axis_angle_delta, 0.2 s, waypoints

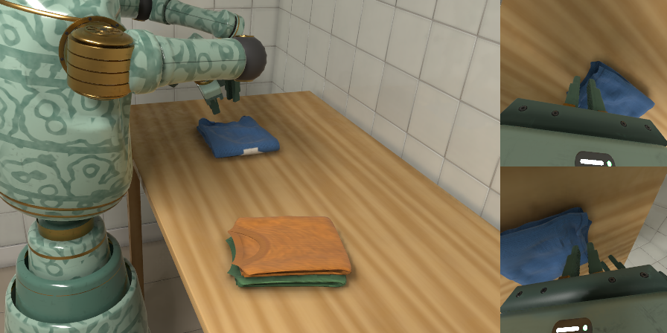R 428 222 78, 36 33 -87, -7 94 33, 15. L 503 276 85, 13 4 -99, 41 -91 2, 15. Base. Camera -13 -1089 632, 35 81 -47, 93 -36 7

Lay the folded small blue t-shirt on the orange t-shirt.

right position: 0.7 -2.7 0.7; rotation: -0.61 0.74 -0.30 0.1; gripper: 1.8
left position: -1.6 -1.0 1.0; rotation: -0.15 0.17 0.97 16.4; gripper: 1.8
base: 0.0 0.0 0.0
